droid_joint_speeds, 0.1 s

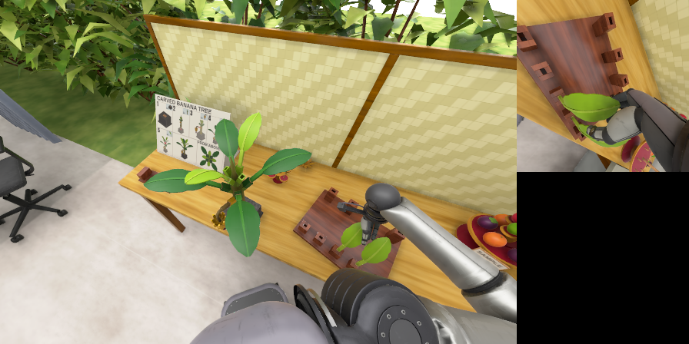R joints 109 124 61 133 -119 -102 57, 190 -397 181, -57 22 -80, 45 -73 -52, 24, tips 13 21 105, 18 58 106, 3 58 105, -10 58 102. Torso joints 838. Base. Camera 122 -24 744, 59 -18 -79, -29 -96 0

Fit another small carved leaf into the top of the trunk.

[-0.23, 0.27, 0.09, 0.09, -0.08, 0.16, -0.15, 0.83, 0.000, 0.010, 0.000, 0.000, -0.010, 0.000, 0.000, -0.010, 0.000, 0.000, -0.010, 0.000, -0.002, 0.000, 0.000, 0.00]
